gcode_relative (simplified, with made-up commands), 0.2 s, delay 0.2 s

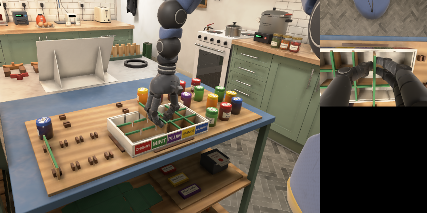R 374 -603 101, 3 3 -100, 87 48 4, 0, tips 0 -9 175, 15 12 178, -15 13 177. Base. Camera 424 172 525, -5 -90 -43, -100 3 5

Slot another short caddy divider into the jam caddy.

G91 G1 X0.6 Y2.6 Z-1.2
